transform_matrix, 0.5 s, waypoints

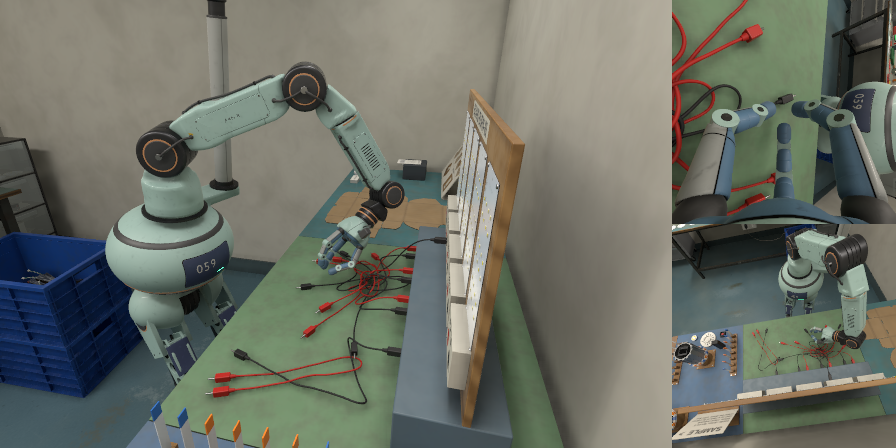R 347 155 58, -29 -72 -63, -92 2 40, 22, tips 0 -19 147, 17 9 146, -16 10 146. Base. Camera 860 -543 556, -52 75 -40, 82 57 -1
matrix: 0.275 -0.918 -0.286 0.347 -0.691 0.018 -0.723 0.155 0.668 0.396 -0.629 0.058; gripper: 0.022; thumb: 0.000 -0.019 0.147; index: 0.017 0.009 0.146; middle: -0.016 0.010 0.146
base: 0.000 0.000 0.000

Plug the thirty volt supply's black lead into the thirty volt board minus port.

matrix: 0.152 -0.904 -0.399 0.344 -0.738 0.165 -0.655 0.151 0.658 0.394 -0.642 0.050; index: 0.017 0.009 0.147; middle: -0.017 0.010 0.146
